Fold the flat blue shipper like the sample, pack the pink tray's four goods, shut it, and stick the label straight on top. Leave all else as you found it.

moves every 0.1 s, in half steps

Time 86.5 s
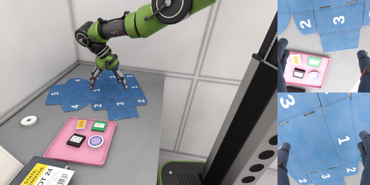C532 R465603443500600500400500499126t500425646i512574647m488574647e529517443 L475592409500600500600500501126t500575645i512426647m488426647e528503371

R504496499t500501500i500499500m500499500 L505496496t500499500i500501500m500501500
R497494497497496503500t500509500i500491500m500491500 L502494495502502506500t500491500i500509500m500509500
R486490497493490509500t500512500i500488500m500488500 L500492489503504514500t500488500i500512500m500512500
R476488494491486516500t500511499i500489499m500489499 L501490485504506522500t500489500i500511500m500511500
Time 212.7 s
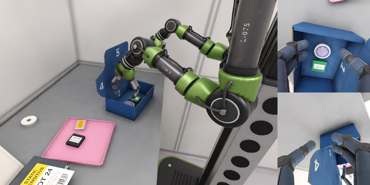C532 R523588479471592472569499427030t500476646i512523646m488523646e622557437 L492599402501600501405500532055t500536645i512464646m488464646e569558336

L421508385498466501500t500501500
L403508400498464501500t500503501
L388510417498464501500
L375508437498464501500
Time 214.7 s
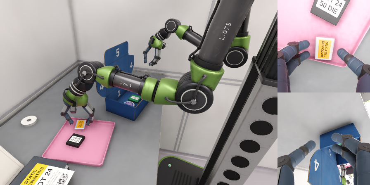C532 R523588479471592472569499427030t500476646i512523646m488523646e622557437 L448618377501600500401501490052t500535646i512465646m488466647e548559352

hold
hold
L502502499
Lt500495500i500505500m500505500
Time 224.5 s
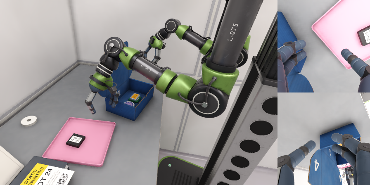C532 R523588479471592472569499427030t500476646i512523646m488523646e622557437 L471601381501600500425501434067t500543645i512459646m488459647e557560348

L437502428501448502500
L440502429498448501500
L438502430498450501500
L438502430498450501500
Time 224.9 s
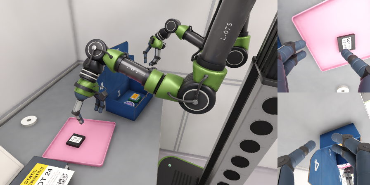C532 R523588479471592472569499427030t500476646i512523646m488523646e622557437 L461602369500600500448501415067t500543645i512459646m488459647e549559352

L438502430498450501500
L442502433498452501500
L459502449498464501500
L478500472
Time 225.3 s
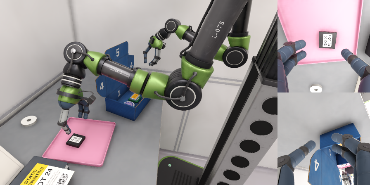C532 R523588479472592472569499427030t500476646i512523646m488523646e622557437 L451602358500600500472500404067t500543645i512459646m488459647e539558353

hold
L501498497
hold
hold
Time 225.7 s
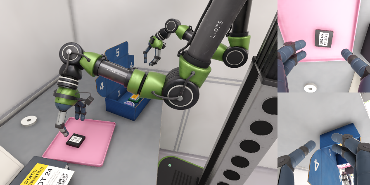C532 R523588479471592472569499427030t500476646i512523646m488523646e622557437 L450602357500600500475500403067t500543645i512459646m488459647e538558353

hold
hold
L501498502
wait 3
L500536500m500499500
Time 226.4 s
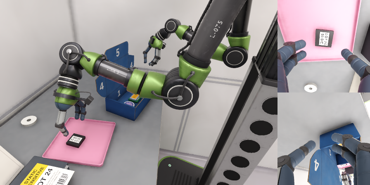C532 R523588479471592472569499427030t500476646i512523646m488523646e622557437 L450602357500600500475500403067t500543645i512459646m488459647e537558354

L501572502
L501588502502502499500
L501580502
L502564499
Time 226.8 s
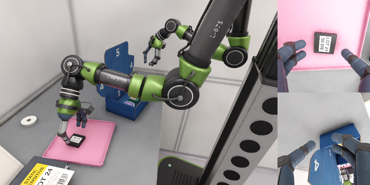C532 R523588479472592472569499427030t500476646i512523646m488523646e622557437 L450614358501600500474500403067t500543645i512459646m488458647e538558353

L502552499
L502534499
hold
hold
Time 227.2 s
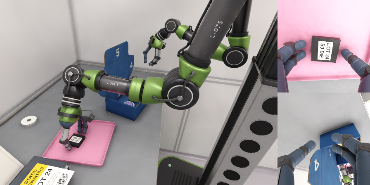C532 R523588479471592472569499427030t500476646i512523646m488523646e622557437 L450621358501600500474500403067t500543645i512459646m488458647e537558353

Lt500496500i500504500m500504500
Lt500495500i500505500m500505500
Lt500495500i500505500m500505500
Lt500495500i500505500m500505500
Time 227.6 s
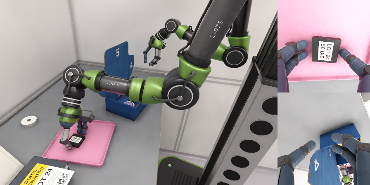C532 R523588479472592472569499427030t500476646i512523646m488523646e622557437 L450621358500600500474501403059t500538646i512463646m488462647e538558353

Lt500495500i500505500m500505500
Lt500495500i500505500m500505500
Lt500495500i500505500m500505500
Lt500495500i500505500m500505500
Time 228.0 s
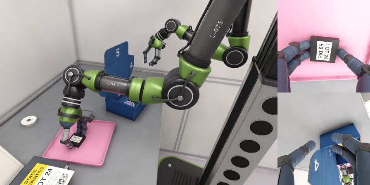C532 R523588479472592472569499427030t500476646i512523646m488523646e622557437 L450621358500600500474500403049t500533646i512468647m488467647e538558353

Lt500500499i500499500m500505500
Lt500496499i500502499m500502499
Lt500492498i500505499m500505499
Lt500488498i500508499m500507499
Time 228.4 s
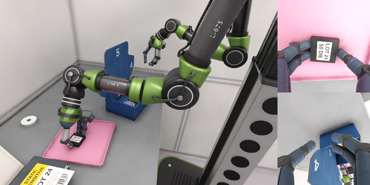C532 R523588479472592472569499427030t500476646i512523646m488523646e622557437 L450621358500600500474500403047t500532645i512468646m488468647e538558353

Lt500490498m500507499
Lm500508498
Li500508498
hold
hold
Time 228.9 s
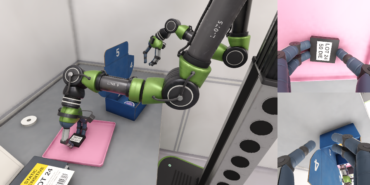C532 R523588479472592472569499427030t500476646i512523646m488523646e622557437 L450621358500600500474501403046t500532645i512468646m488468646e538558353

L502478499
L504456500
L510430503498504501500
L518416508500512500500
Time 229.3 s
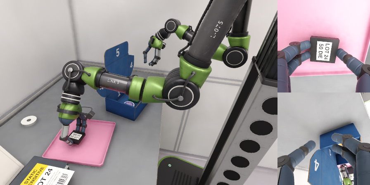C532 R523588479472592472569499427030t500476646i512523646m488523646e622557437 L450616358500600500474500404046t500532645i512468646m488468646e538558353

L533424517500526500500
L548440524500538500500
L557454531500546500500
L561462536500548500500
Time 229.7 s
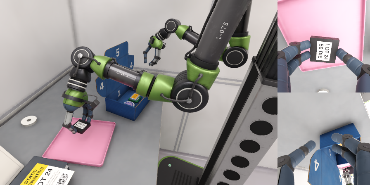C532 R523588479472592472569499427030t500476646i512523646m488523646e622557437 L456605361500600500457500410046t500532645i512468646m488468646e546559352

L560466539500550500500
L559470541500550500500
L557476547500550500500
L554480550500550500500
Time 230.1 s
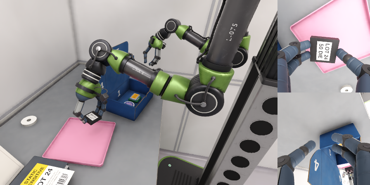C532 R523588479472592472569499427030t500476646i512523646m488523646e622557437 L464600367500600500436500423046t500532645i512468646m488468646e556560349

L552486555502550499500
L549490558502550499500
L546494564502550499500
L543496567500550500500
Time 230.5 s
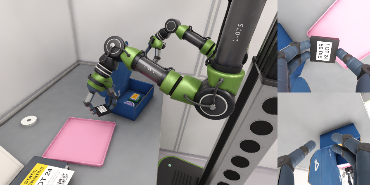C532 R523588479472592472569499427030t500476646i512523646m488523646e622557437 L473598378500600500415500447046t500532645i512468646m488468646e562560346

L543498567500550500500
L543498567502550499500
L543498567502550499500
L543496567502550499500
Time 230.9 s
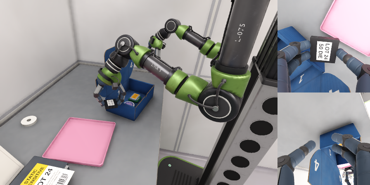C532 R523588479472592472569499427030t500476646i512523646m488523646e622557437 L479598388500600499405500469046t500532645i512468646m488468646e564559343

L543496567502550499500
L543498567502550499500
L543498567502550499500
L543498567502552499500
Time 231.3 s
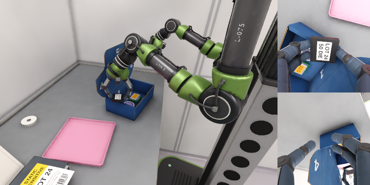C532 R523588479472592472569499427030t500476646i512523646m488523646e622557437 L487598400500600500400500500046t500532645i512468646m488468646e564559341

L543498567500552500500
L543498567500550500500
L543498567502550499500
L542498563502548499500
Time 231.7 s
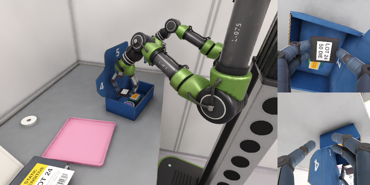C532 R523588479472592472569499427030t500476646i512523646m488523646e622557437 L492597410500600499403500525046t500532645i512468646m488468646e563559341

L531498546502534499500
hold
hold
hold
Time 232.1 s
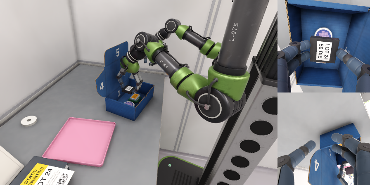C532 R523588479472592472569499427030t500476646i512523646m488523646e622557437 L497597417500600500410501543046t500532645i512468646m488468646e562559341

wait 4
L501498497
hold
hold
L501520497
L502544499
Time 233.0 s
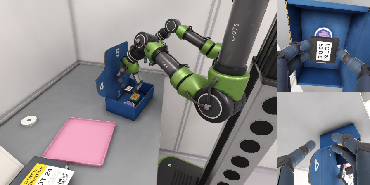C532 R523588479471592472569499427030t500476646i512523646m488523646e622557437 L497598417500600500410500543046t500532645i512468646m488468646e562559341

L502570499
L502582499
L504580499
L503570497
